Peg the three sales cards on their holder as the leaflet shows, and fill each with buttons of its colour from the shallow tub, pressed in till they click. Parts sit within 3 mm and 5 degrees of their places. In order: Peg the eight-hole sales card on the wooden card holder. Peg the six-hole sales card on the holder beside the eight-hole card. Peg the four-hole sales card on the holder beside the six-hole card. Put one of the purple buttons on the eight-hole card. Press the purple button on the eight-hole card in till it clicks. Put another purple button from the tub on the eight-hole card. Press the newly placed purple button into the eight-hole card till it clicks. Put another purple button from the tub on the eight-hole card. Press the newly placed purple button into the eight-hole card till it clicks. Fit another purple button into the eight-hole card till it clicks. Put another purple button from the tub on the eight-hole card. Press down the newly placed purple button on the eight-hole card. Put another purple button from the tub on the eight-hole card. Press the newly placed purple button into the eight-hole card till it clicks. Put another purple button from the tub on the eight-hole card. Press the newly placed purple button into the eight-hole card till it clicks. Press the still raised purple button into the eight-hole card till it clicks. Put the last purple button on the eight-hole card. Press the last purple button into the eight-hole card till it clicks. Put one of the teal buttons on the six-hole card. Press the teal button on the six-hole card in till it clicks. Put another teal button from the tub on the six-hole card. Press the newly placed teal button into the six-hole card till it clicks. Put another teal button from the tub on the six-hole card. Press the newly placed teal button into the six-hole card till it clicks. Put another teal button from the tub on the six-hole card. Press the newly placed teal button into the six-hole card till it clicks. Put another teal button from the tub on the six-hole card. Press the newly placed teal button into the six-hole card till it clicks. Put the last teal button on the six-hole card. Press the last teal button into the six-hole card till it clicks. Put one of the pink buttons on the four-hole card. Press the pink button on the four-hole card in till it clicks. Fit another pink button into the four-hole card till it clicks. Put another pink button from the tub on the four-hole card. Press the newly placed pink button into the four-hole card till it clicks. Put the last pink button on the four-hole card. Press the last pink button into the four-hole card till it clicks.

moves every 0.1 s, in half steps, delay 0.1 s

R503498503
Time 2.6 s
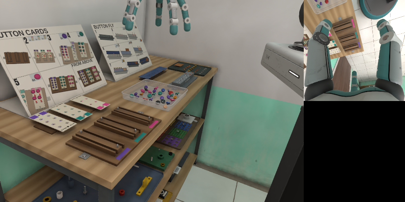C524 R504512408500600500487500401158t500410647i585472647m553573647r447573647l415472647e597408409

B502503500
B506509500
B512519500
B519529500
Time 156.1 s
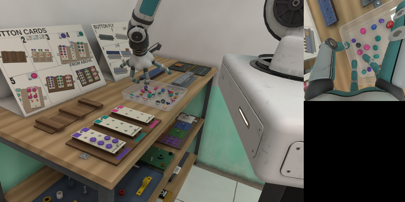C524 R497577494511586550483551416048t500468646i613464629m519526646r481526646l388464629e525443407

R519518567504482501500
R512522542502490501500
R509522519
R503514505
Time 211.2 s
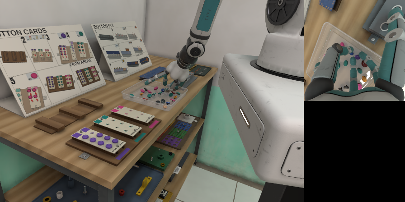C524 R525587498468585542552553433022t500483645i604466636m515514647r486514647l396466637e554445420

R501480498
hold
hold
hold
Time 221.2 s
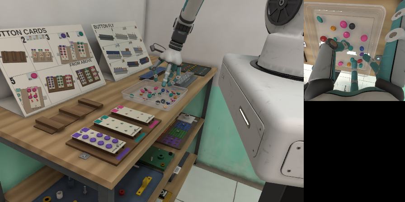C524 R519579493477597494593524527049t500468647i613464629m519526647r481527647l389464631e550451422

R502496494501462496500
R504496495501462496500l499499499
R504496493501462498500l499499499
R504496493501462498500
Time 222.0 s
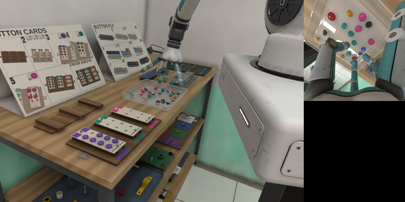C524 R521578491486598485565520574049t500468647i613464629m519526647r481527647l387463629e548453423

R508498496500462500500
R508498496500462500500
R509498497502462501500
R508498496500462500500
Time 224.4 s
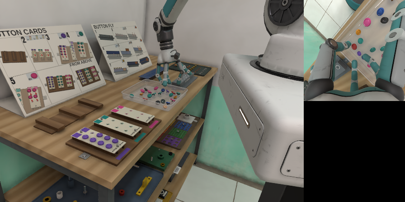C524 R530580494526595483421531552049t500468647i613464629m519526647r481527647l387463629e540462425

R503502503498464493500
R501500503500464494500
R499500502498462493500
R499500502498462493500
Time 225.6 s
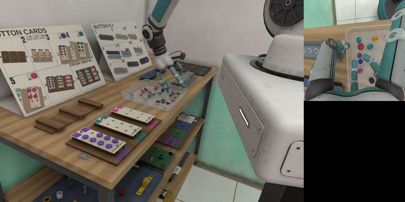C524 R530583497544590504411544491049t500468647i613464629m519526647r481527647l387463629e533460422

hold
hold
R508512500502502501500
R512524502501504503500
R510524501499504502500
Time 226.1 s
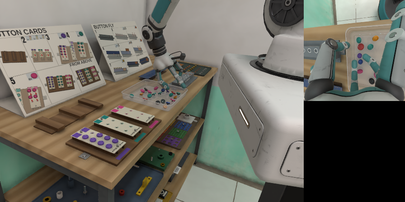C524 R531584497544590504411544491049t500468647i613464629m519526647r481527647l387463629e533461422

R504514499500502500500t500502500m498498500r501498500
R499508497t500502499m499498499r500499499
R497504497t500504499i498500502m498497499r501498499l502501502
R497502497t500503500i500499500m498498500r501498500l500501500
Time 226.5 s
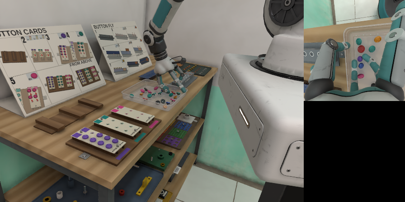C524 R531588497543590503410544493046t500469646i613464629m518525647r482525646l387463629e533465424

R497502497t500506500m496495500r503495500
R496502499t500508501i501500499m495493501r505493501l499500499
R496500499t500510500m494492500r507491500
Rt500505500m499500500r503497500
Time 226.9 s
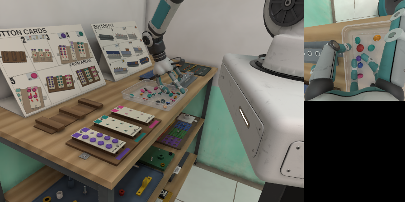C524 R530589497543590503410544493036t500475647i612463630m515521647r484522646l388464629e533465424

Rt500504499m500503499r504496499
Ri501500499m496498498r503498498
Rt500502499i499500500m495496498l504501503
Ri498501501l506502505
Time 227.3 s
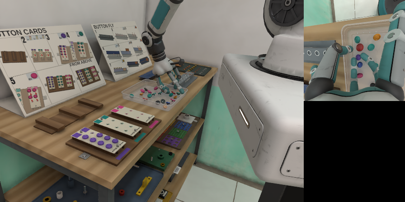C524 R530589497543590503410544493028t500481646i611464631m516519647r486517647l387464629e533465424

Ri498500501r503499499l506502505
hold
Ri502499498l504501503
hold
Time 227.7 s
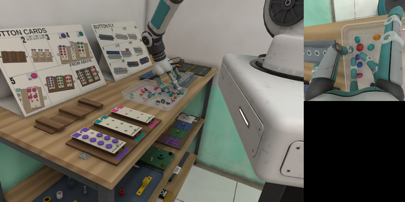C524 R530589497543590503410544493025t500483646i605466636m514515646r485517647l393465634e533465424

Ri503499497l503501502
hold
hold
Ri504499497
R501496496
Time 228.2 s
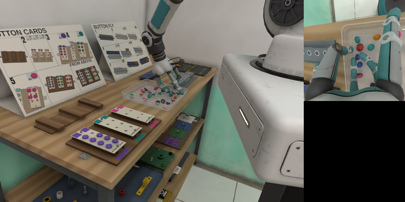C524 R530589497543590503410544493024t500483646i603466637m514515646r485517647l396466636e533465424

R501494496
R501490498
R503482499
R503470499
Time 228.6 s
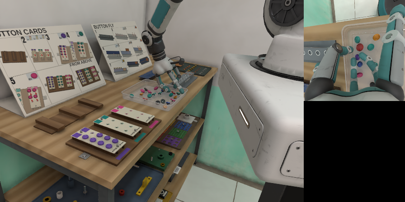C524 R530588497543590504410544493024t500483646i607465634m514515646r485517647l396466636e533465424

R503472499
R501484498
hold
R501498498
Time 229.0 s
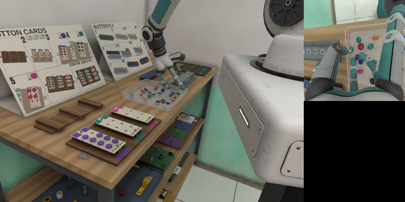C524 R530584497543590504410544493024t500483646i607465634m514515646r485517647l396466636e533462423

hold
hold
R496478486
R487460473500504500500
R472456449501516496500
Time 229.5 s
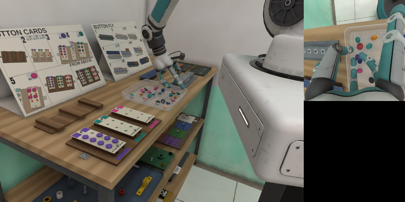C524 R529581495543590503410544493024t500483646i607465634m514515646r485517647l396466636e533460422

R460468427500528492500
R449480415499534491500
R446490410497536491500
R445496407497538491500
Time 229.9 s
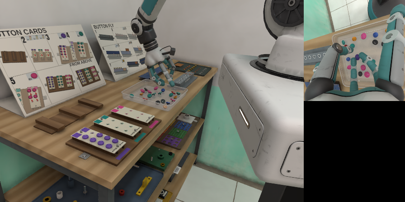C524 R520575480548588495413548511024t500483646i607465634m514515646r485517647l396467636e528454416

R446498406497538491500
R446498406496536492500
R446498406496536492500
R446498406494536492500
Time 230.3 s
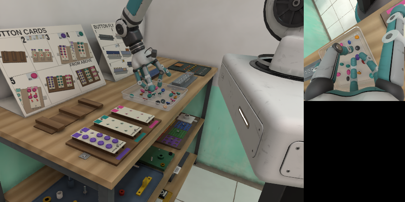C524 R508575460550584480422554532024t500483646i607465634m514515646r485517647l396467636e521453412

R443498407494536494500
R445498407494534494500
R445498407494536494500
R445500407494536494500
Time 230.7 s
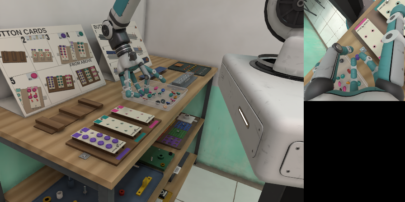C524 R496575440548580465436559549024t500483646i607465634m514515646r485517647l396467636e515453407

R443500407493536496500
R445498407491536495500
R445498407491536495500
R445500407490538497500
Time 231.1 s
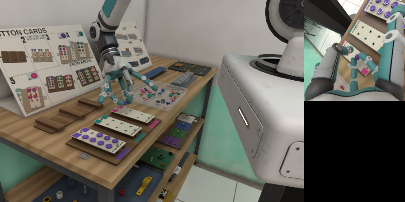C524 R484574420540576450453564560024t500483646i607465634m514515646r485517647l396467636e510453403

R444500409490538497500
R446502412490538497500m497500500
R449506415492536498500
R457512428492532500500
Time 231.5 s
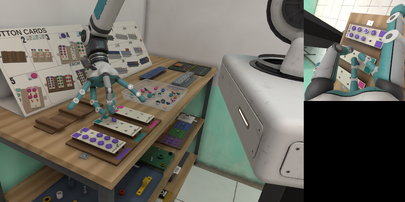C524 R472575401528572436472569567021t500483646i607465634m511515646r488516646l396467636e506453398

R465518443494524500500t500499501i505498495m500500501r501499501l491497493
R478524462t500500501m499500500r501500500l492497494
R489526480t500501500i503499498m499499500l496499497
R496516492499502502500t500500501i504499496m499500500r501499500l497499497
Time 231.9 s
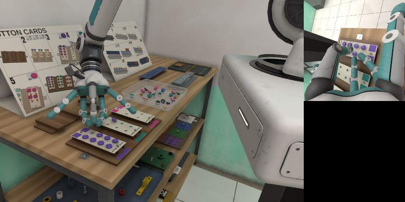C524 R465579390520570431482572567021t500482646i609464633m511515646r489516646l389464631e503454395

Rt500502499i503500498m499498499r501498499l500500499
R503498499t500499501i503499497m500500501r500500501l497499497
Rt500499500r500499501
Rr500500501l499499499
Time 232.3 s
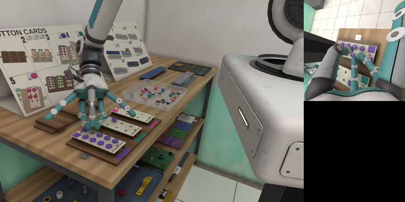C524 R465581389519570431482572567019t500483646i612464630m510514646r489515646l388464630e502455396

R502488501502494501500l499500500
R505478504504484501500t500499500m501501500r500501500
R507476504508474502500t500495500m503504500r497504500
R509480505510468503500t500492500m505507500r495507500
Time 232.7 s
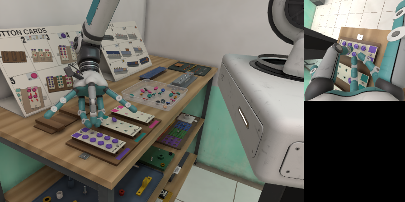C524 R465578390523571434476570567021t500481647i613463629m511515647r489515647l386463629e502454394

R511482505509464505500t500489500m507509500r494509500
R512484510509462505500t500490500m507509500r494509500
R513486510509462505500
R513488512508462507500
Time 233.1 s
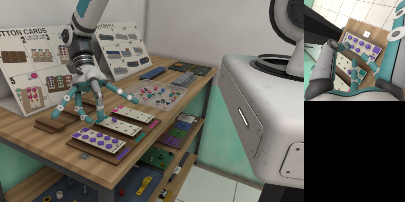C524 R468575392537576447457565563044t500470647i613463629m517524647r483524647l387464629e501450390

R515490513508464507500
R516492515508464507500
R518492516508462509500
R518494516508462509500
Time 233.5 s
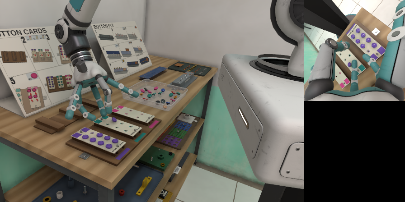C524 R471573397545582464435557550049t500468647i613463629m519526647r481526647l387464629e501445385

R517496518508464509500
R517496518506464508500
R519498519505462510500
R517498520505462510500
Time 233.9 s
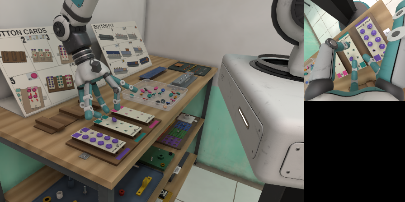C524 R474573400547586479422552535049t500468647i613463629m519526647r481526647l387464629e502442382

R517500520503464509500
R517502520503464509500
R517504518503464511500
R517504518501464511500
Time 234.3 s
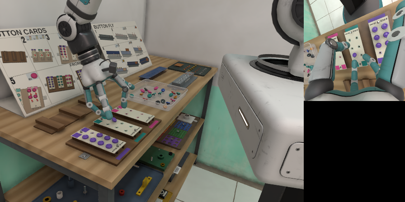C524 R478574405544589494411545513049t500468647i613463629m519526647r481526647l387464629e505438380

R517504518501464511500
R513506519501464511500
R510508514499468510500
R509508511500472508500
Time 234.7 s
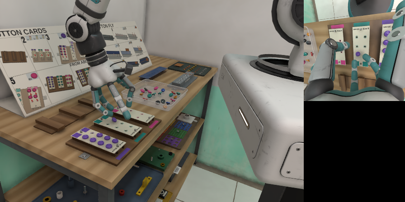C524 R480575409537593504408538488049t500468647i613463629m519526647r481526647l387464629e508434378

R508510509500480506500
R506510506501488503500
R505508504
R502502501
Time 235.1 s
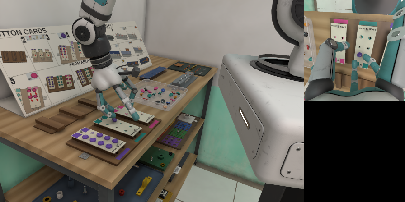C524 R481577411533594509409534476049t500468647i613463629m519526647r481526647l387464629e509433378

R502498501499500502500
R503498499
hold
hold
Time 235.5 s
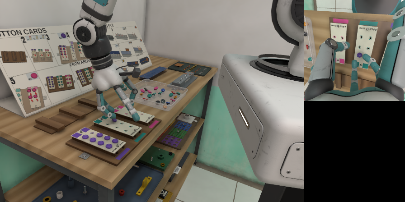C524 R481578411533594509409534476049t500468647i613463629m519526647r481526647l387464629e509433379

hold
R501498503
hold
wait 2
R505500497500516500500
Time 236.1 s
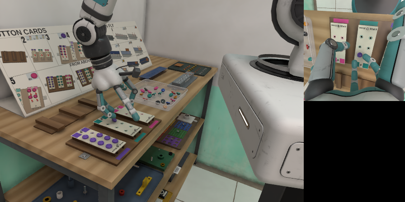C524 R481578411533594509409534476049t500468647i613463629m519526647r481526647l387464629e509433379

R506502495500530500500
R506502495500536500500
R506502495500536500500
R506502495500536500500
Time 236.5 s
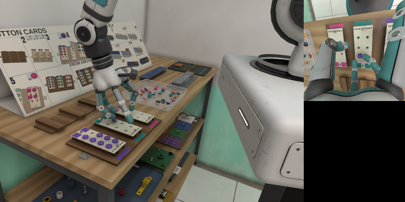C524 R482578410534594502406534496049t500468647i613463629m519526647r481526647l387464629e509434380

R506504495500534500500
R505510497498520499500
R503516497
R503518499500500500500
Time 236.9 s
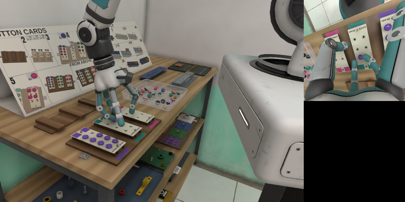C524 R483581409534594495407535513049t500468647i613463629m519526647r481526647l387464629e508436383

R500514500t500502500m498498500r501498500
R500508500m499498499r501498499
R498504499t500503499i496501503m498497499r501497499l502500502
R496502501t500502500i500501500m498498500r501498500l500499500
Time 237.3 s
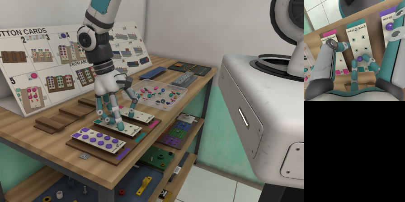C524 R483583409534594495407535513045t500469647i613463629m518525647r482525646l387464629e507438384

R496502501t500505500i501500500m497496500r503496500
R496502501t500508501m495493501r505493501l499500499
Rt500510500m494491500r507491500
R500500500t500501499i498500502m499499499r501499499l500501500
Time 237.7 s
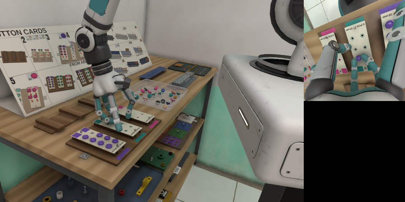C524 R481584410534594495407534513034t500476647i613463629m515520647r485520647l388463630e506439384

Ri495501504l502501501
Ri495502505l502500502
Rt500501499m497499499r502499499l501500501
Rt500503500i496502503l500499500
